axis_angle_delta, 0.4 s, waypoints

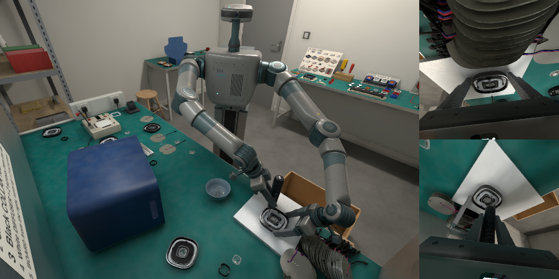R 637 294 134, -3 56 -83, -100 -6 -1, 33. L 668 354 33, -27 -51 -82, 88 -47 0, 109. Base. Camera 1246 155 825, -80 -18 -57, -24 97 2

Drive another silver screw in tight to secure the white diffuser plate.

right position: -2.0 -4.6 3.0; gripper: 2.4
left position: 0.0 0.0 0.0; rotation: 0.26 0.42 0.87 0.3; gripper: 12.8
base: 0.0 0.1 0.0
